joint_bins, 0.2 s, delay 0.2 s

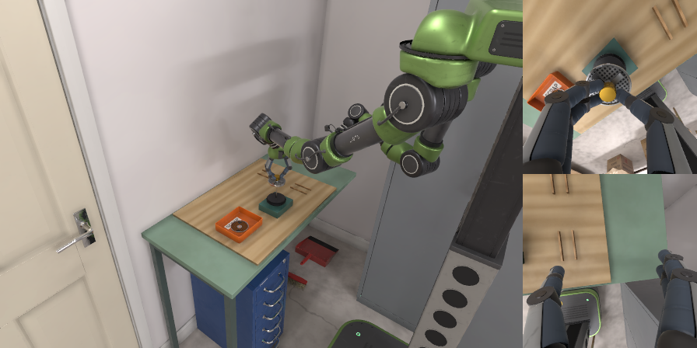R joints 26 2 103 40 -98 65, 531 -346 1024, 41 -11 -91, -3 -99 11, 126, tips 0 -75 145, 12 74 147, -12 74 146. L joints -21 41 49 36 -106 68, 607 -47 1030, 0 0 -100, -74 -67 0, 15, tips 0 16 145, 12 -17 146, -12 -17 146. Torso joints 812. Base. Camera -57 962 1795, 50 -68 -53, -80 -60 2

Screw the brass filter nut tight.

128 128 128 128 128 128 255 128 128 128 128 128 128 128 128 128 128 128 128 128 128 128 2 128 128 128 128 128 128 128 128 128 128 128 128 128
